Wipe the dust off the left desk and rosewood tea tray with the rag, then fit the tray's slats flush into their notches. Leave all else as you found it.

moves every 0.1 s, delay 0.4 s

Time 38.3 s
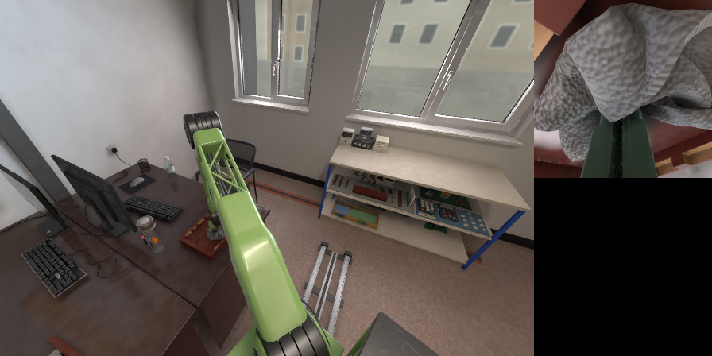C536 R427748457479591536413500450004e445575425

R476505465
R491505451
R504505452
R525505471
R541505496
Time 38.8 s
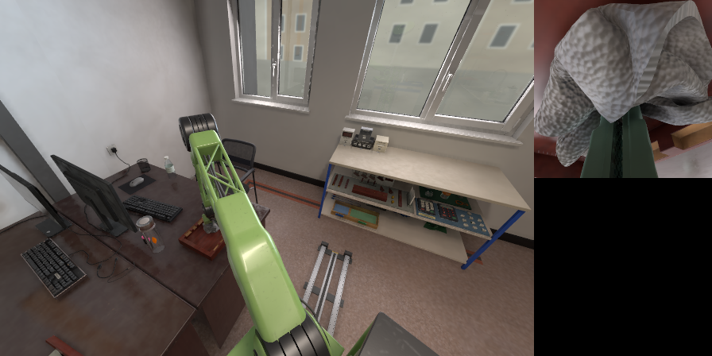C536 R413748457479591537413501450004e436577421

R538505521
R522505538
R502505546
R485505544
R468505521
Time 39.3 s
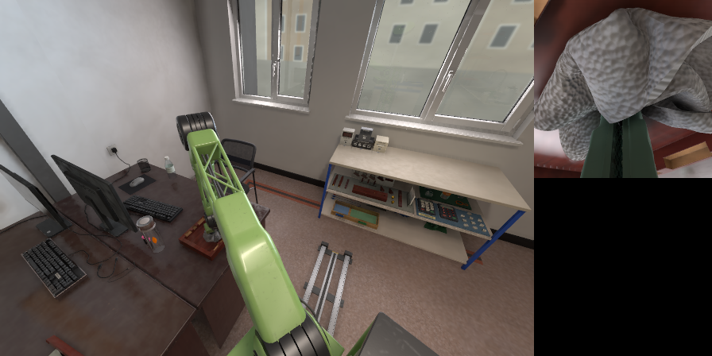C536 R426748453479591536413500450004e441575423

R460502496
R471488489
R488471494
R497455493500499501500
R496452486499498500500
